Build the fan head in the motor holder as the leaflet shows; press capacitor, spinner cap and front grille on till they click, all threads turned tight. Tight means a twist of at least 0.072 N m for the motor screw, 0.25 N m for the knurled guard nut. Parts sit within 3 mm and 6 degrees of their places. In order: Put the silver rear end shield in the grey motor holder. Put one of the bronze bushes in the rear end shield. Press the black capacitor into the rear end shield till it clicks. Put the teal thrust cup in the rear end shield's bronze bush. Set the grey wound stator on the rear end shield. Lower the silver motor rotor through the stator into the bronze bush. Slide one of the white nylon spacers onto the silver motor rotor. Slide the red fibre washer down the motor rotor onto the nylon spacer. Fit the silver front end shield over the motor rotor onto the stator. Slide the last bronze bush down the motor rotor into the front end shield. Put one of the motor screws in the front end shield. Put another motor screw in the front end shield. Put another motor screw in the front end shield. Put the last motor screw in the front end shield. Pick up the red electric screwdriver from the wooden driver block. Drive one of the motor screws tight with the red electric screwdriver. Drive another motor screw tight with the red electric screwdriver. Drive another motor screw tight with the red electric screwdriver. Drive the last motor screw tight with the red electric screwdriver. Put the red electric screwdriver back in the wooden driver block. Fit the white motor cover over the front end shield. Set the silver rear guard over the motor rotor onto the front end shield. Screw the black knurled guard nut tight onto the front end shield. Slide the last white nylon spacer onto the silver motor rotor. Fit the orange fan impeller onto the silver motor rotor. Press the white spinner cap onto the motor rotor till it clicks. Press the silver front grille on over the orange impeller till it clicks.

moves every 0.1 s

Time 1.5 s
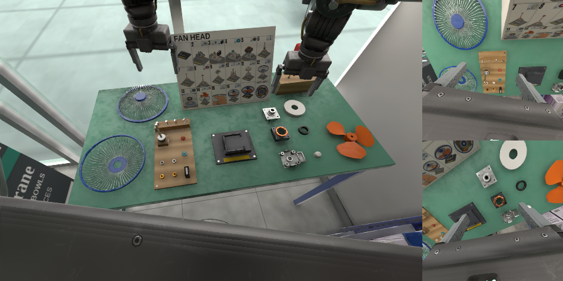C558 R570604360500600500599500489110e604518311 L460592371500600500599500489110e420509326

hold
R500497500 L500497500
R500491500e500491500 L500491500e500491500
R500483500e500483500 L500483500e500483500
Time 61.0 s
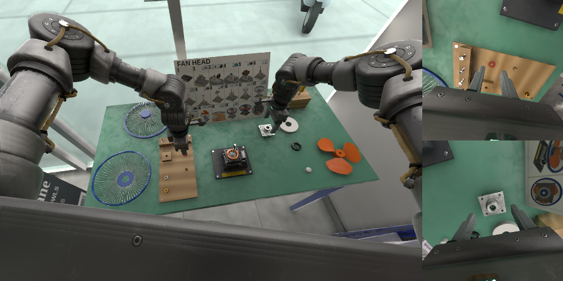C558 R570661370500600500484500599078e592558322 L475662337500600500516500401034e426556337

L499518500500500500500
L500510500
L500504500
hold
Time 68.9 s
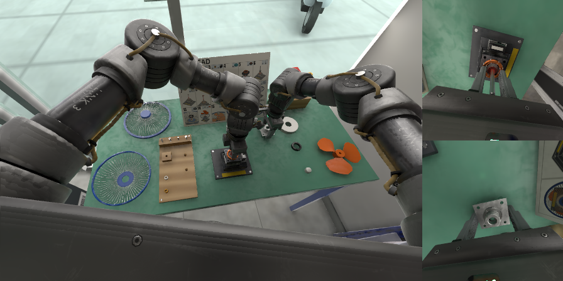C558 R569674370500600500484500599064e587570321 L525654330500600500516500401029e472555332

R500491499 L500468500e496473502
R499481500 L500462500
R498471499 L500462499
R494463495 L499470499
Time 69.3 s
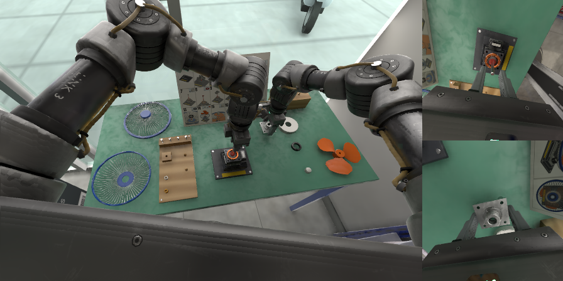C558 R569666369500600500484500599064e590565321 L525640330500600500516500401029e470544333

R488460489 L497482499
R481460482 L492493496
R473461476 L485498493
R468463471 L476499488
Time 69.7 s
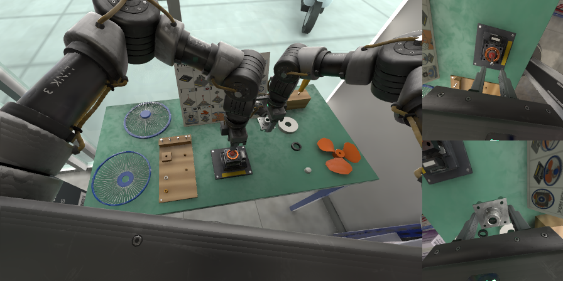C558 R560649361500600500484499599064e596553320 L520637328500600500516500401029e466541333

R463464468e498473500 L467500483
R462467467 L460503480
R461470466 L456507478e469501506
R460478464 L454512476
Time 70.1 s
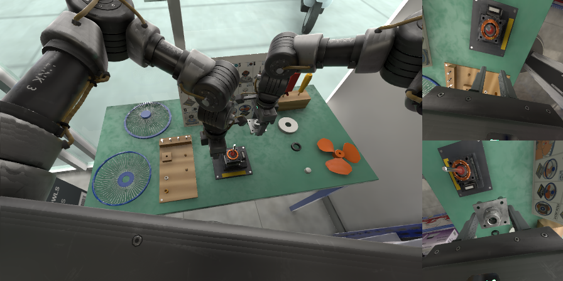C558 R545637348500600501484499599064e595544321 L504639319500600500515500401029e455541337

R458486463e477485504 L453516476
R460494465e470487505 L454519476
R464498468e472491504 L453521476
R471500474 L453521477
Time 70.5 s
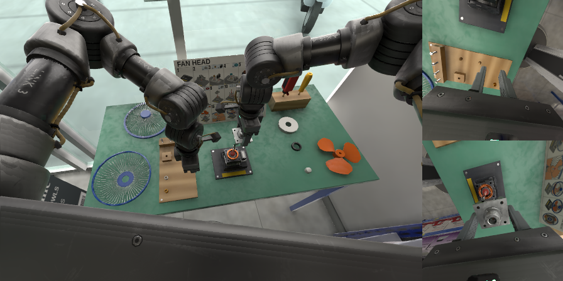C558 R529633334500600500484500599064e585538322 L485646309501600500516500401029e442546338

R480500482 L454521476
R489502490 L456520478
R495508495 L459521479
R498512498 L464521481
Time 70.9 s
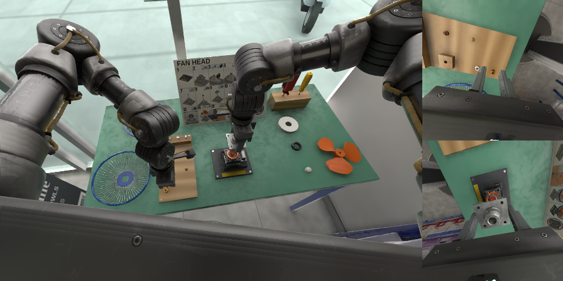C558 R525635330500600500484500599064e580539323 L468654301500600500516500401029e428557338

R499512500 L472521485
R500509500 L480521490
R501504500 L489521495
L496518498e493515496
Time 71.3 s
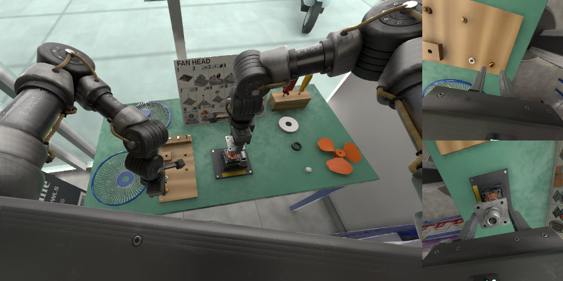C558 R525638330500600500484500599064e579542323 L460663297500600500516500401029e419567335

L499514499e499510497
L500508500
hold
hold
hold
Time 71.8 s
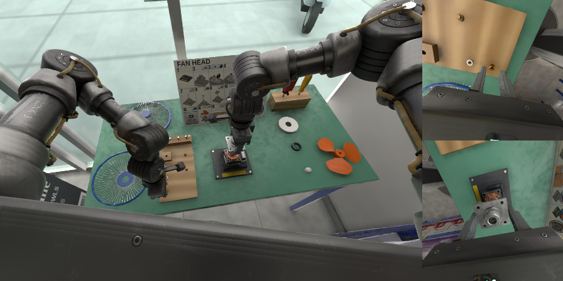C558 R525639330500600500484500599064e579543324 L459667297500600500515500401029e418570334

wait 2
R500504500 L500503500
R500509500 L499506500
R500515500 L499511501
R500520500 L499513501
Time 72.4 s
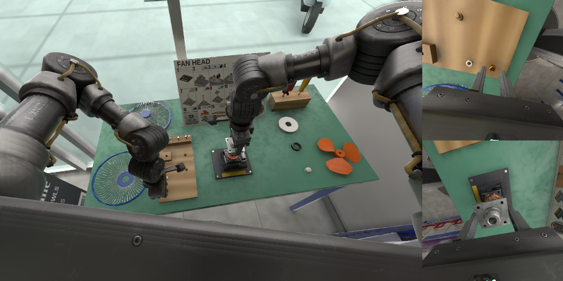C558 R525642330500600500484500599064e579545324 L459669297500600500515500401029e417573333

R500523500 L500511500
R500523500 L500507500500500500471e496510496
R501523500 Le496508496
R500521499
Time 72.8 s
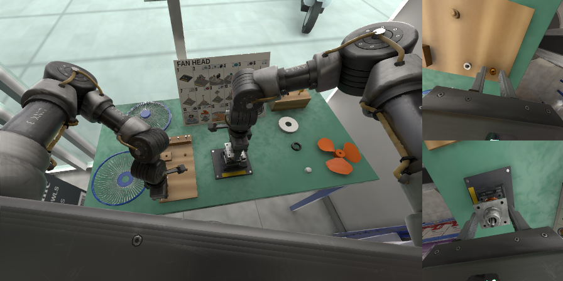C558 R525651330500600500484500599064e578553324 L459673297500600500516500401029e416577332

R500517499
R500512500
R500508500
R500504500
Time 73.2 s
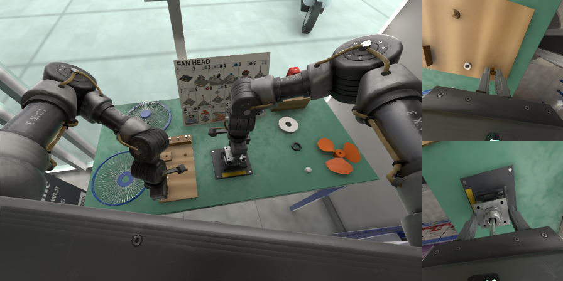C558 R525658330500600500484500599064e577557324 L459673297500600500515500401013e415577332

R500502500
hold
hold
R500501500500500500512
hold
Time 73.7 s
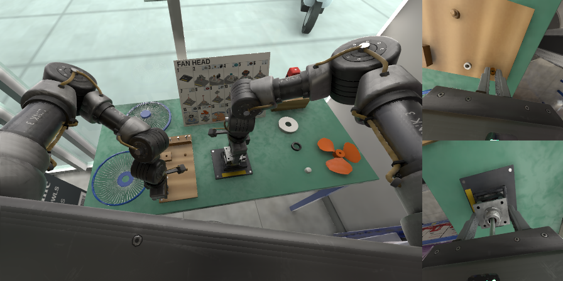C558 R525658330500600500484500599064e577558324 L459673297500600500516500401013e415577332

hold
hold
hold
hold
R500496499 L501497500
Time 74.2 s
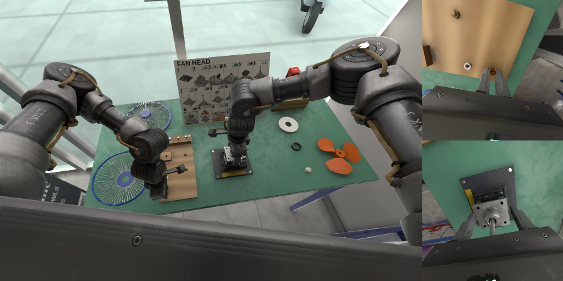C558 R525659330500600500484500599076e577558324 L459673297500600500515500401013e415577332

R500490500 L500491500
R500479500 L500484500
R500468500e502474500 L501478500e502491502
R500461499e503468499 L504475501e511477507
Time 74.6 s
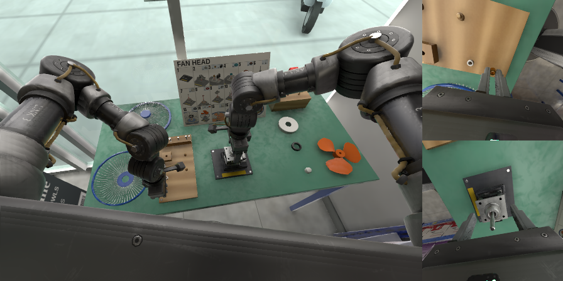C558 R525651330500600500484500599076e578552324 L459666297500600500515500401013e416573333

R500460500 L508476504
R501464501 L517476508
R502473501500501500500 L525478512
R505480504501503500494 L533477516
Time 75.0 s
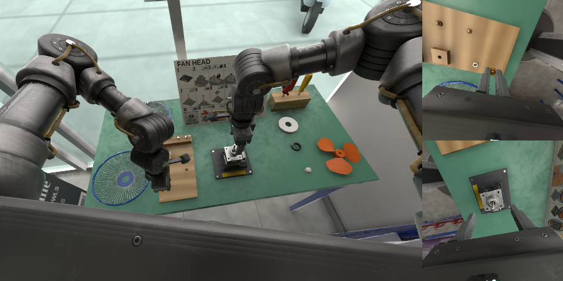C558 R525636330500600500485500599076e580541323 L466657300500600500516500401013e424562337

R509486510502506500500 L538478519
R517488518503510500500 L541478520
R525488526504516501500 L543478521
R531488533505520502500 L543478521
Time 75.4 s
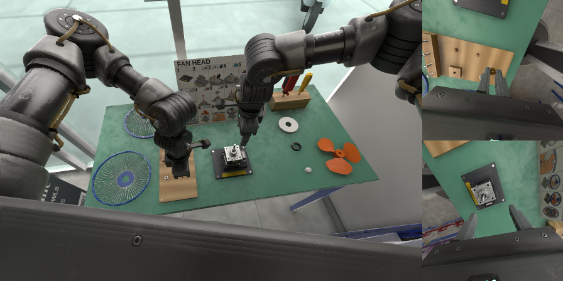C558 R532631337500600504499496600070e586537322 L482648308500600500516500401013e437552338

R537488539507523503500e532493491 L544477522e530476499
R540489542508524504500e533494490 L543477521e531477496
R540489541508525505500 L542478520e529480496
R540488542507525505500 L542478521
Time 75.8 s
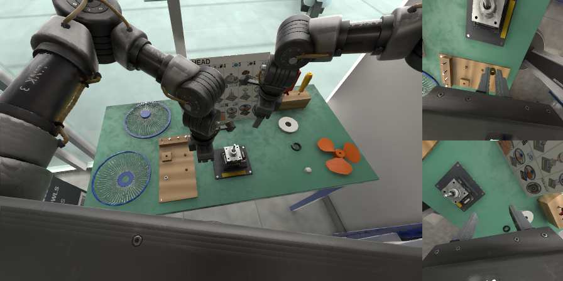C558 R547626354497599515533487593070e600535318 L500638317500600500516500401013e449542337

R539487542507525505500 L542479521
R539488542507525506500 L541483520
R539488542507524507500 L538489519
R540488542507524508500 L533494516
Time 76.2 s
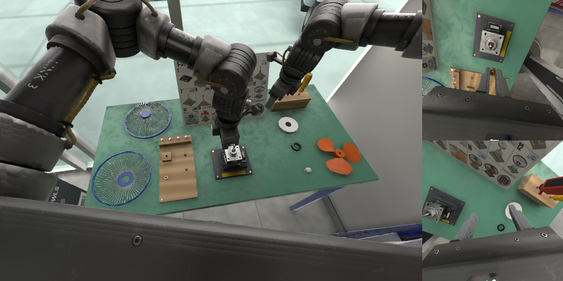C558 R564621372496597525565484574070e609537314 L517631326500600499515499401013e462538335

R540488542508524508500 L526498513
R540488542507524509500e512504494 L517500509
R538488542507524510500e507505497 L508502505
R537488541507523510500e503504499 L503504502
